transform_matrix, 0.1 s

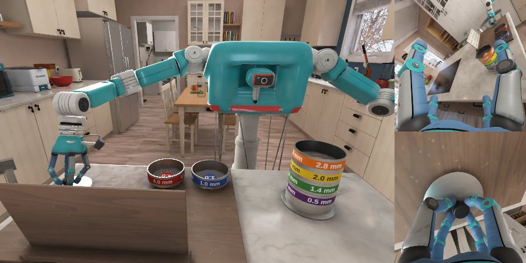R 545 -587 44, 35 -2 -94, 63 -74 25, 25, tips 0 -19 124, 19 0 124, 0 19 124, -19 0 124. L 415 401 339, 47 -88 -9, -88 -47 -3, 126, tips 0 73 123, 73 0 123, 0 -73 123, -73 0 123. Base. Camera 1006 -193 375, -93 -7 -35, -7 100 0
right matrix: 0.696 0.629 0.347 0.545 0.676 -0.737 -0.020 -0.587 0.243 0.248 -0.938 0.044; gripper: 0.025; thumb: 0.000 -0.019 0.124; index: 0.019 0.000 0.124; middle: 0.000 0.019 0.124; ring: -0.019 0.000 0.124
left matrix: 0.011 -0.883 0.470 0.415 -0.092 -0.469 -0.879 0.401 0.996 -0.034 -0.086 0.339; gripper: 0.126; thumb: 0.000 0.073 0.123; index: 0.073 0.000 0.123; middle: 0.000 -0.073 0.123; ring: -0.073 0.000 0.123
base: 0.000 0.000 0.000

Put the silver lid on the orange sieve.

right matrix: 0.696 0.629 0.347 0.545 0.676 -0.737 -0.020 -0.586 0.243 0.248 -0.938 0.055; gripper: 0.009; thumb: 0.000 -0.014 0.120; index: 0.010 0.000 0.118; middle: 0.000 0.010 0.118; ring: -0.008 0.000 0.118
left matrix: 0.010 -0.883 0.470 0.415 -0.092 -0.469 -0.879 0.401 0.996 -0.034 -0.086 0.339
